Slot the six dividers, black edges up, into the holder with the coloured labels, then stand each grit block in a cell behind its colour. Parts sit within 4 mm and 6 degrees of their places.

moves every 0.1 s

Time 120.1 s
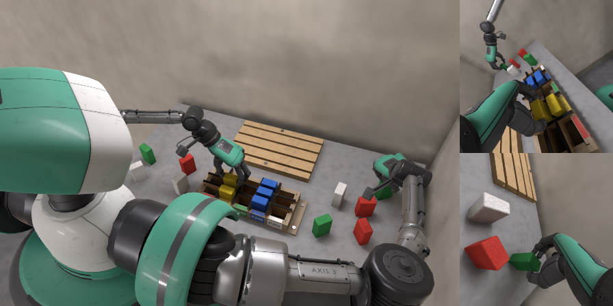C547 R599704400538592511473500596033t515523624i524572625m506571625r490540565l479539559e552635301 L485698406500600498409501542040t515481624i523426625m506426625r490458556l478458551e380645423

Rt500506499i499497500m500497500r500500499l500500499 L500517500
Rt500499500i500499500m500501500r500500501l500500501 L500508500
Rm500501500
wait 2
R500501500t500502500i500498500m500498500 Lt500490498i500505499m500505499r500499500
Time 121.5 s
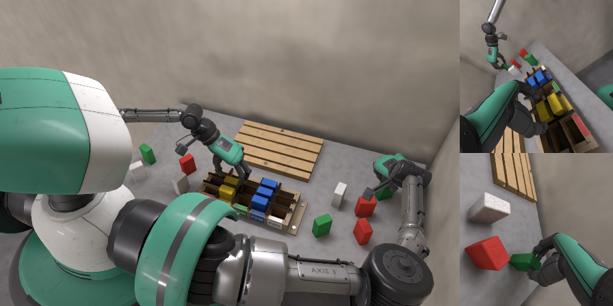C547 R599704400538592511473500596023t515527625i524564625m506564626r490540566l479539560e552636301 L485694407501600499410501543053t515488625i524419626m506419626r490459557l478459552e380644423

R499499500t501514496i499495498m500495497l501500497 L492495528500503501500l500501503e496494502
R497492500t501512497r500500497 L488499543500504501500i500499500r500500503l500501506e496495501
R493482500500501500500t501512497i499493498m499493498r500500497l501501498 L485500553500505500500r500500502l501501504e498497501
R481466499500504500500l501500498 L483500558499506500500r500500502l501500504
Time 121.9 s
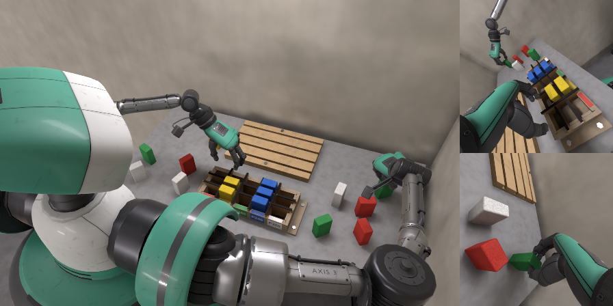C547 R598702400538592511473500596021t515529624i524565625m507564625r490540563l479539557e552634299 L482693420500600499412500547057t515489625i524417626m506417626r490460562l478461557e378642423

R466455497500506500500r500500497l500500498 L482500559500506501500r500500502l501500502
R452452496500509500500r500500497l500500498 L482500558500506501500r500500502
R443459496499511500500 L482502558501506500500r500500502
R437473496499512500500r500501497l500501498 L484506554501505500500
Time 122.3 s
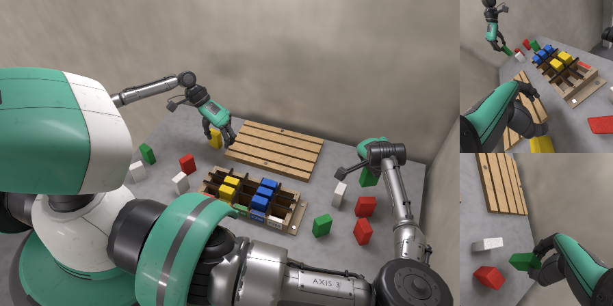C547 R580683399539592506485500599020t515529624i523564625m506564625r490540559l479540554e551627290 L474693447500600498417501555057t515490625i524417626m506417626r490460565l479461560e383642423

R434486496500513500500 L486509548501504501500
R433495496500513500500 L490508535501503501500
R433499496500513501500t500512497r500501499l500501498 L494505522501502501500
R433500495500513501500 L497502510
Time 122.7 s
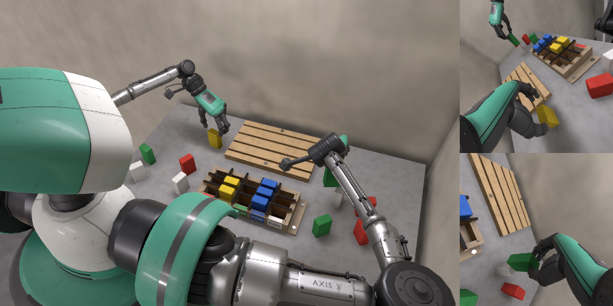C547 R556679398540591500500500600020t515529624i523564625m506564625r490541557l479541552e551627290 L470696461499600498419501559057t515490625i524417626m506417626r490460566l479461560e394640422

R432500495499513501500e503513532
R432500496499513500500r499501499e502516543
R433500496500513500500
R433500496500513500500
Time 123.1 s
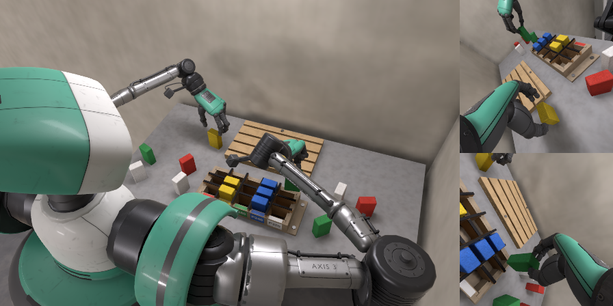C547 R525679396539592492521499598020t515528624i523564625m506564625r490542556l478542551e552634306 L470696463499600499419500559057t515490625i524417626m506417626r490459566l479461560e395640422

R434500496499513500500
R437500496499512500500e478524569
R443501496499511500500e475515564
R458504497499508500500e479502549
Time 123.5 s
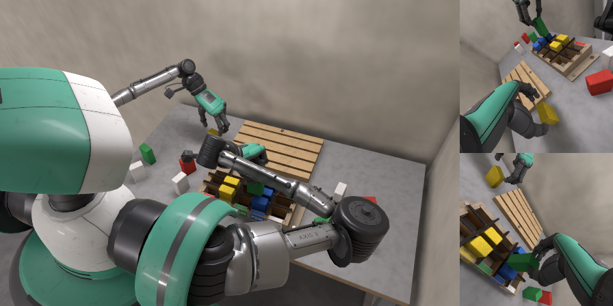C547 R502679394537592487535499594020t515528624i523564625m506564625r490542556l478542551e545643332 L470697463499600499419500559057t515490625i524417626m506417626r490459566l479461560e395640422

R473506499499505500500e487491532 L500499500
R488505499e494490516
R496502499499501501500 L501499499500501500500
hold
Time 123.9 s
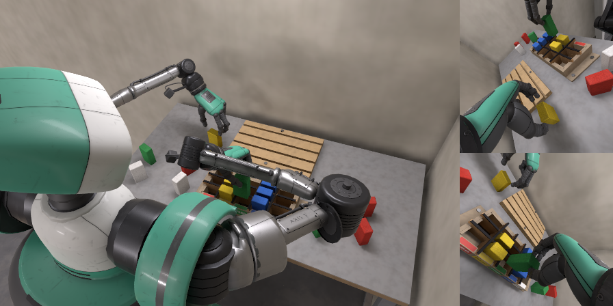C547 R492681394536592484541500591020t515528624i523564625m506564625r490542556l478542551e542640341 L470696463499600499419500559057t515490625i524417626m506417626r490459566l479461560e395640422

hold
hold
hold
R500504499502500497500e499497502 L500502500t500498500i500501500m500501500
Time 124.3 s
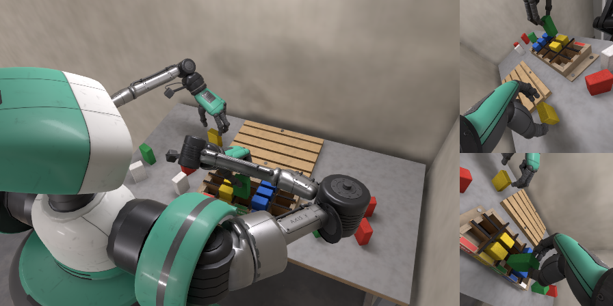C547 R492681394536592483541500591020t515528624i523564625m506564625r490542556l478542551e542640341 L470696463499600499420500560057t515490625i524417626m506417626r490459566l479461560e395640422

R500508499504500495500e500494504 L500504501t500494500i500503500m500503500r500500499l500500499
R500512499503499496500 L500507501500500499500t500499500i500501500m500501500r500500501l500499500
R500515500 L499510500t500494499i500503499m500504499r500500499l500500499
R500517500 L499511500t500501500i500501500m500500499r500500501l500500501
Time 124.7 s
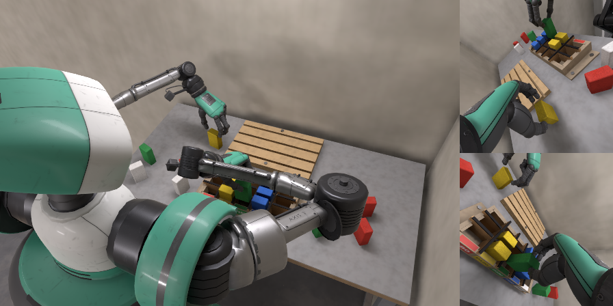C547 R492687394540591486541496591020t515528624i523564625m506564625r490542556l478542551e541640342 L470700463500600499420501560049t515485624i524420625m506420625r490460565l479461559e396641422

R500519500 L500511500501500500500
R500524499501500500500 L500508500m500499500
R500528499 L500505499
R500525499e498507499
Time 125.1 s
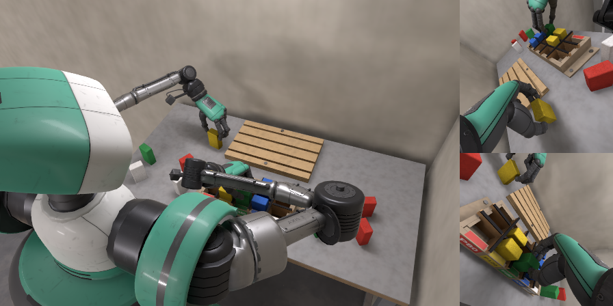C547 R492697394540591487541495591020t515528624i523564625m506564625r490542556l478542551e541644341 L470703463500600500420500560052t515487625i524420626m506420625r490460566l479461560e397642421

R500518500
R500508501500500500500
hold
R500500499
hold
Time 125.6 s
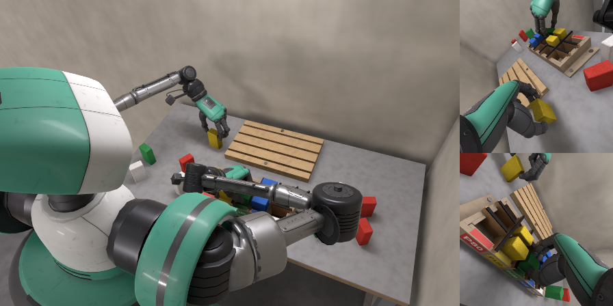C547 R492700394540591487541495591020t515529624i523564625m506564625r490542556l478542551e540645341 L470703463500600500420500560052t515487625i524420626m506420625r490460566l479461560e396643421

Rt501509498i500496499m500495498r500501500 Lt500497500i500503500m500502501
Rt500503499i500499499m500498499 L500500500t500495500i500505500m500504501
R500499500t500499500i500501500m500501500r500499500 L500501500t500495500i500505500m500505500
Rt500499500i500501500m500501500r500499500 Lt500495500i500505500m500506500
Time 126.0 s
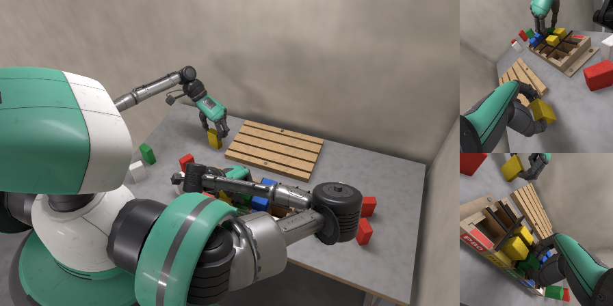C547 R492700394540591487541495591023t515527624i523565625m506565625r490542556l478542551e540645341 L470703463500600499420500560044t515483625i524424626m506424625r490460566l479461560e397643421

R500497500t500498500i500502500m500502500 Lt500496500i500506500m500506500
R500492500t500498500i500503500m500503500 Lt500499500i500501500m500501500
R501486500t500495500i500506500m500507500r500500501l500499501 Lt501493499i500502499m500502499r500500499l500500498
R504483500t500495500i500506500m500507500r500498503 Lt501487498i499504499m500504498r500500497l501500497
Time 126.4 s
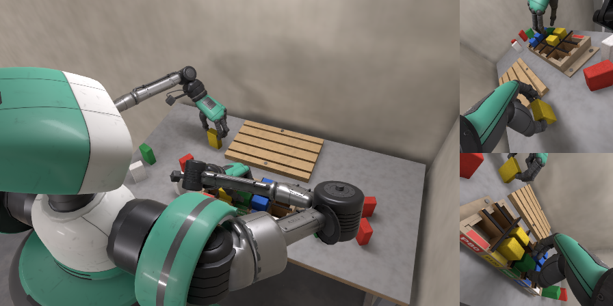C547 R493696394540591487541495591031t514524624i524569625m506570625r490542557l478541551e541644341 L470703463500600500420500560042t515482625i524425625m506425626r490460566l478461559e397643421

R509484499500499501500r500499506l501498505 L500498500t501486497i499506499m500505498
R522490498501497503500l501499504 L501491497500499500500t501486497i499508499m500507498r500500497l501499497
R536496496502495505500r500500503l501498504 L504480493r500500497e487492505
R550499495502494507500r500500502l500500504 L509465480500498500500l501500498e476488507
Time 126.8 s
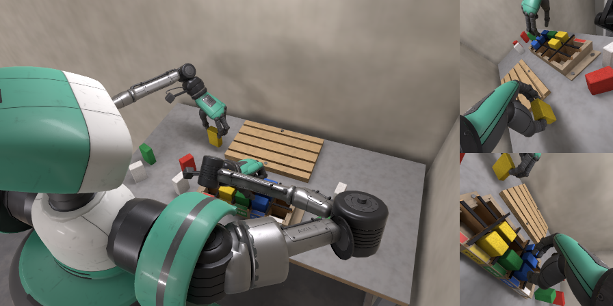C547 R501693393537592489537496593037t514521624i524572625m506573625r490540562l479539556e547639330 L470700462500600499419500559040t515481624i523426625m506425625r490460562l479460556e394642422

R559499494502493508500r500500502l500500504 L514453467500496500500r500500497l500500498
R563499493502493509500r500500502 L518452453499494500500
R563499493502492509500i500501500r500500502 L522459445499493500500r500499497l500500498
R563499494502492509500r500500502 L524475439499493500500
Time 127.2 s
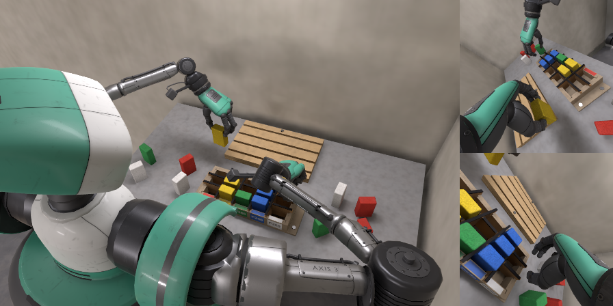C547 R529693390526596495526498596037t514521624i524573625m506573625r490540565l478539559e553630299 L478680442499600500415500552040t515481624i523426625m506426625r490459559l479460554e383637425

R564499495502492509500 L526489437499493500500t500487498r500499497l500499498e494496501
R564500496501492509500 L525500439499493500500
R564502496501492509500 L522503446499494500500
R563504496501492509500 L516504460499495499500r500499499l500499499
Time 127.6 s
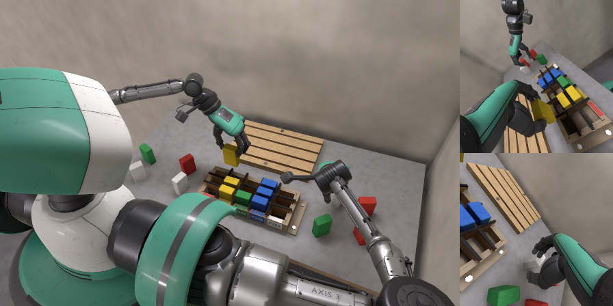C547 R554694388514599499516499599037t514521624i524573625m506573625r490540566l478539560e549624283 L487680418499600499410499544040t515481624i523426625m506426625r490459557l478459552e383636425

R563506495501492509500 L510503475
R558507496500492508500 L505502488
R550507497500493507500
R536505498500495505500
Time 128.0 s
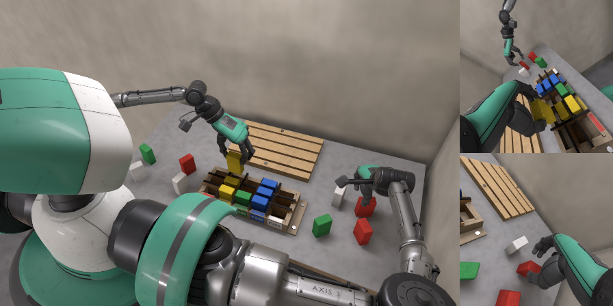C547 R577697386503600499506500600037t514521624i524573625m506573625r490540566l478539560e550625284 L489681413500600499409500542040t515481624i523426625m506426625r490458556l478459551e384637425

R522503498500497503500
R509501499 L499499501500499500500
L499499500
hold
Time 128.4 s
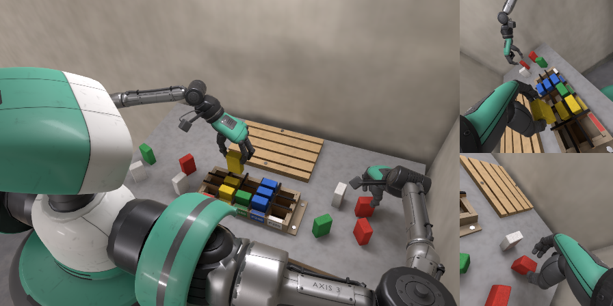C547 R581697386501600499504501600037t514521624i524573625m506573625r490540566l478539560e551626287 L489681413500600499409500542040t515481624i523426625m506426625r490458556l478459551e384637425

hold
R500502500t501502500i500498500m500498500 L499504500
R500504500t501503500i500500501 L499510500
R499507499t501507499i500498500m500496499r500500498l501500498 L499516500
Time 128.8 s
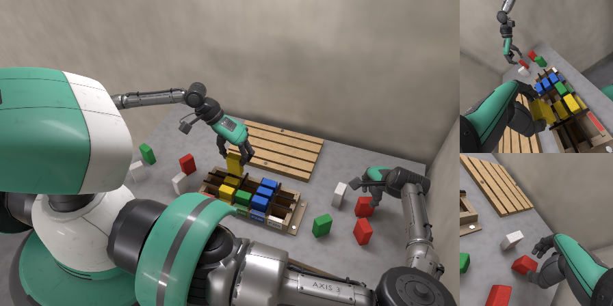C547 R581698386501600499504500600034t515523624i524573625m506571625r490540566l478539560e551626287 L488684413500600499409500542040t515481624i523426625m506426625r490458556l478459551e384638424

R499509499501499500500t500499500i500501500m501500500r500500501l501500500 L500518500
R499511499t500504499i500497499m500498499r500500499 L500519500
R500512500t500498500i500499500m500501500r500500501l500500501 L500520500e500506498
R500509500 L500525500e500508498
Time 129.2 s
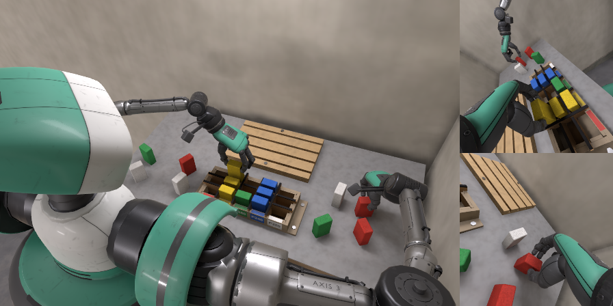C547 R581703385501600500504500600031t515525624i524571625m506570625r490540565l479539559e551627287 L489692413500600498409500542040t515481624i523426625m506426625r490458556l478459551e384641424

R500505501t500498501 L499529499e501511497
L499526499t502486498i500507499r499499499e501511497
L499517500
L500508500
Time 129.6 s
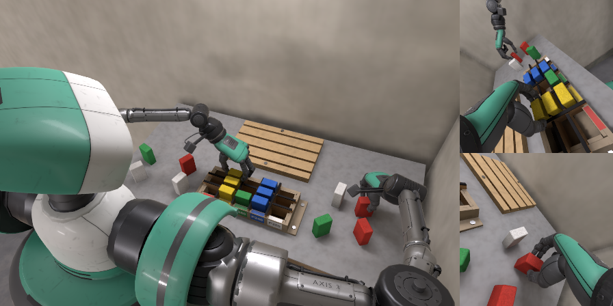C547 R581704386501600500504500600033t515523625i524571625m506571625r490540566l479539560e551627288 L488701413500600498409500542040t515481624i524426626m506426625r490457556l478459551e384645422

hold
hold
R500501500t500506500i500496501m500496501 Lt501493499i500504499m500503499
L500499500t500499500i500500501m500501500
Ri500495500m500496500 Lt500501500i500499500m500499500
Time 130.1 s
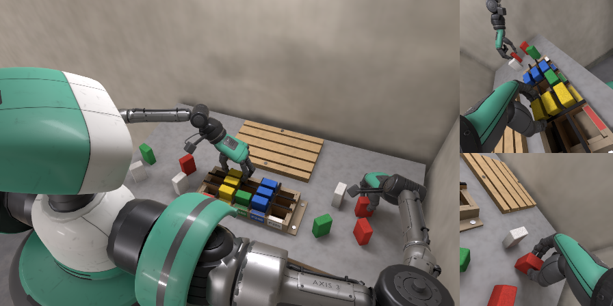C547 R581704386501600500503500600026t515527625i524568626m506568626r490540566l479539560e551627288 L489701413500600499409500542041t515482624i524426626m507425625r490457556l478459551e384645422

Rt500505500i500493500m500494500 L500497500t500501500i500498500m500498500
Rt500499500i500493500m500494500 L500491500t500502500i500498500m500497500
Rt500501500i500498500m500499500 L499485500t500503500i500497500m500497500
Rt500507498i499498499m500499499 L498481500t500504500i500495500m500496500r500501504l500500502
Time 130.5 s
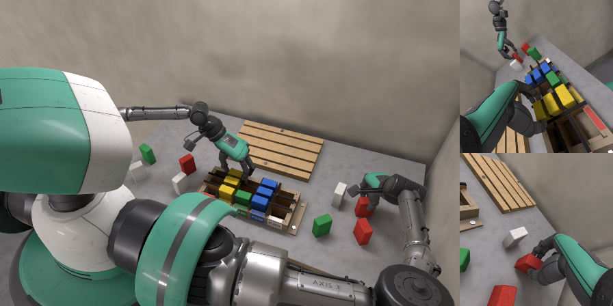C547 R581704386501600500504500600023t515526625i524564626m506564626r490540566l479539560e551627288 L488698413500600499409500542046t515484625i524423626m507422625r490457556l478459551e384644423

R500499499t501514496i499497498m500498498r500500497l500500497 L496480501500501500500l500501503
R500492499t502516495i499494497m500495497 L486486503500503500500r500502507l501503504
R499481500t502514496r500500497l501500497 L473495504500506500500l501502505
R493464501500501500500i499491498m500493498r500500497l501501498 L457500507499509500500r500500504l500500503
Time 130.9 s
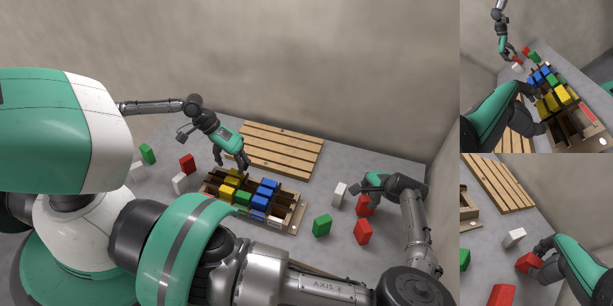C547 R581702385501600500504500600020t515530624i524565625m506566625r490540563l479539557e551626287 L485693414500600499410500544053t515487624i524419626m507419625r490459561l478461555e379642423

R485452502l501501498 L446500509499511500500i499500500r500500502l500500503e457497496
R470451505500503500500r500500497l500500498 L439499510500513500500r500500502e453494493
R455460507500505500500r500500497l500500498 L437500510500513501500l501500502e454494490
R442476509499506500500 L437500510500513501500r500500502e456494488
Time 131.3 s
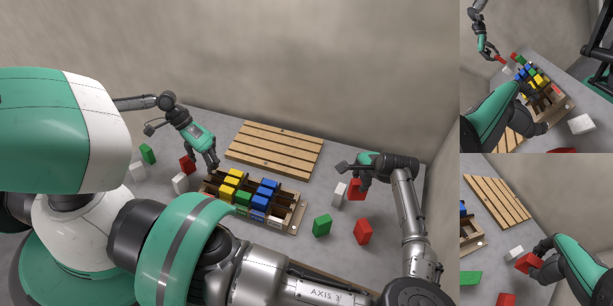C547 R569683388501600501508499600020t515530624i524565626m507565626r490540560l479540554e549622282 L460693419500600499420501560053t515487624i523419626m507419625r490459565l478461558e360641421

R436490510499506500500r500501497l500501498 L437501510500513501500r500501501l501500501e459493486
R433498511500507501500 L438501510500514501500e461492484
R432499511500507501500 L438501511499514501500e464491482
R432500510500507501500r500501499l500501498 L437504510499514501500e468491482
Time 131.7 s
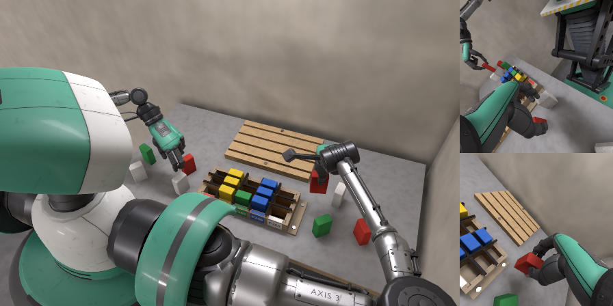C547 R543680392501600500517500599020t515530624i524565626m507565626r490541557l478541552e550623284 L435693423500600499432500574053t515487624i523419626m507419625r490460566l479461559e343637415

R433500510500507501500e508503531 L437506510500513501500
R433500510500507501500e507505540 L442508509500512501500
R433498511500507500500r499501499 L450507509500510501500
R432501511499507501500 L465505507500508501500
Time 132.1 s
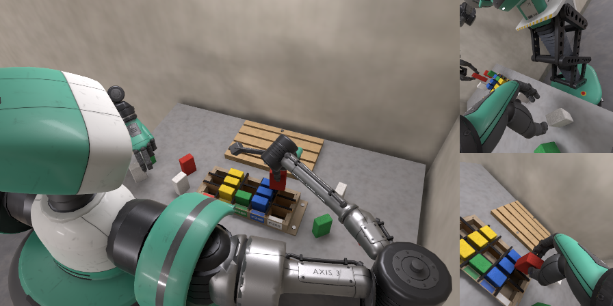C547 R515680397501600500526500597020t515530624i524565626m507565626r490542556l478542551e553625299 L411695428499600500445500584053t515487624i523419626m507419625r490460566l479461559e332634407

R433500511500507501500 L479503504499505501500
R434500511500507500500e489511574 L491502501
R434500511500507500500e480509577 L497501501
R437500510500506500500e471509574 L499500500
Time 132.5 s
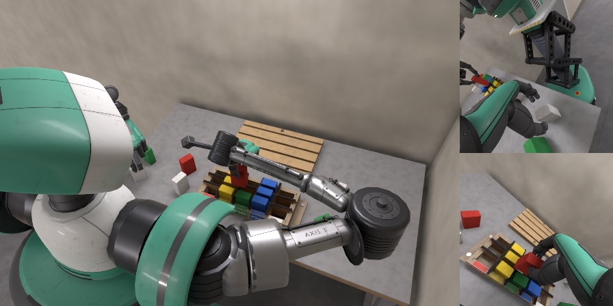C547 R487680401501600500536500593020t515530624i524565626m507565626r490542556l478542551e549630329 L406697429499600499449500586053t515487624i523419626m507419625r490460566l479461559e330633406

R442500509500505500500e467509564
R458504506500504500500e472509545
R474506504e481507526
R489505501500501501500
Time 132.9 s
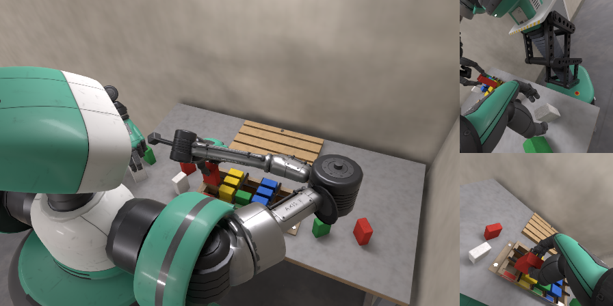C547 R469681405501600500541500591020t515530624i524565626m507565626r490542556l478542551e539634348 L405697429499600499449500586053t515487624i523419626m507419625r490460566l479461559e330633406

hold
R500500500
R500500500500500500500
L500500500t500497500i500503500m500503500
